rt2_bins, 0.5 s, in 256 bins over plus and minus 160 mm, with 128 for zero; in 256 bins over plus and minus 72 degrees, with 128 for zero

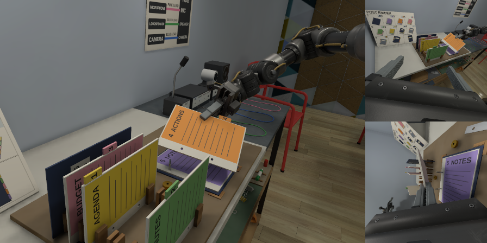R 494 -271 147, 52 78 -34, 13 -47 -87, 4. L 356 377 308, 62 -70 -37, -77 -64 -7, 110. Base. Camera 448 435 419, 14 -91 -38, -98 -19 9

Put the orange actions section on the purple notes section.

0 133 123 95 148 140 109 255 128 128 128 128 128 128 0 128 128 128
